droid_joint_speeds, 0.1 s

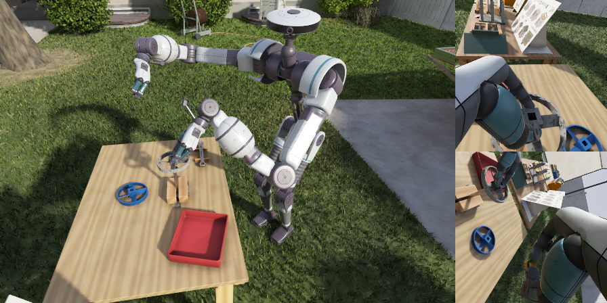R joints 102 66 -62 103 93 -57 -49, 781 -327 1242, 57 -9 -82, 28 96 9, 5, tips 24 39 133, 27 72 136, 9 56 78. L joints 64 11 -40 112 -9 -107 106, 781 8 1090, 57 -34 -75, -51 -86 0, 15, tips 19 -33 153, 23 -80 155, 9 -56 79. Torso joints 491. Base. Camera 1174 859 1786, -51 -63 -59, -78 62 1

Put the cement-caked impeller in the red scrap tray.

[0.00, 0.00, 0.00, 0.00, 0.00, 0.00, 0.00, 1.00, 0.000, 0.000, 0.000, 0.000, 0.000, 0.000, 0.000, 0.000, 0.000, -0.05, 0.00, -0.01, -0.05, -0.02, 0.08, 0.02, 1.00, 0.000, 0.000, 0.000, 0.000, 0.000, 0.000, 0.000, 0.000, 0.000, 0.000, 0.000, 0.000, 0.00]
